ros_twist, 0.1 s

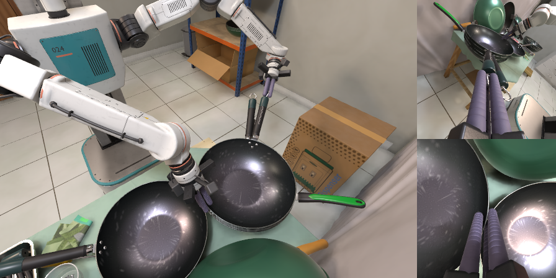R 810 88 118, 41 11 -90, 79 -54 29, 13. L 613 565 202, 52 -78 -35, -51 -61 61, 9. Camera 1013 -45 668, -55 40 -73, 61 80 -1

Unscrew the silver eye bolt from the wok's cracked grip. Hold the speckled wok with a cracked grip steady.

right_twist: {linear: {x: 0.000, y: 0.000, z: 0.000}, angular: {x: 0.00, y: 0.00, z: 0.00}}
right_gripper: {position: 0.000}
left_twist: {linear: {x: -0.008, y: -0.003, z: 0.005}, angular: {x: 0.00, y: 0.00, z: 0.00}}
left_gripper: {position: 0.041}
